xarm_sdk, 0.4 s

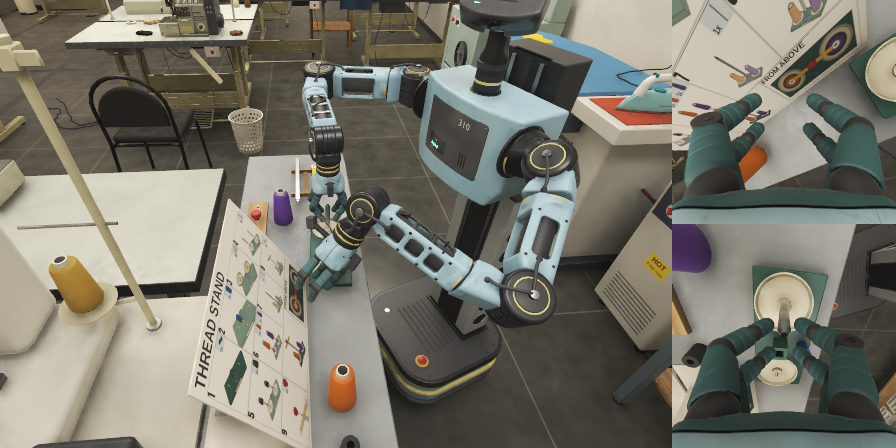R 402 -105 98, 0 0 -100, -96 29 0, 20, tips 18 -18 131, 19 18 131, -19 18 131, -19 -18 131. L 542 141 131, 47 -10 -88, -79 -49 -37, 46, tips 19 31 131, 19 -31 131, -19 -31 131, -19 31 131. Base. Camera 725 631 754, -32 -68 -66, -91 42 1
right.set_servo_cartesian([401.6, -104.9, 98.1, 179.9, -0.1, -106.9])
right.set_gripper_position(150)
right.move_thumb(18.4, -17.6, 130.9)
right.move_index(18.6, 18.3, 131.1)
right.move_middle(-18.6, 17.8, 130.9)
right.move_ring(-18.6, -17.6, 131.0)
left.set_servo_cartesian([542.1, 140.7, 131.1, -157.4, -17.7, -65.3])
left.set_gripper_position(349)
left.move_thumb(18.9, 31.1, 131.2)
left.move_index(18.6, -31.0, 131.2)
left.move_middle(-18.6, -31.1, 131.1)
left.move_ring(-18.6, 30.9, 131.0)
base.move(0.0, 0.0, 0.0)

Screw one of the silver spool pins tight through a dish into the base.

right.set_servo_cartesian([383.7, -108.9, 98.4, 179.9, 0.3, -48.3])
right.set_gripper_position(81)
right.move_thumb(18.4, -12.6, 130.9)
right.move_index(18.6, 13.3, 131.1)
right.move_middle(-18.6, 12.8, 130.9)
right.move_ring(-18.6, -12.6, 131.0)
left.set_servo_cartesian([542.0, 140.7, 130.9, -157.4, -17.7, -65.3])
left.move_thumb(18.9, 31.3, 131.2)
left.move_index(18.6, -30.7, 130.8)
left.move_middle(-18.6, -30.6, 131.0)
left.move_ring(-18.6, 30.8, 131.1)
base.move(-0.1, 0.0, 0.0)
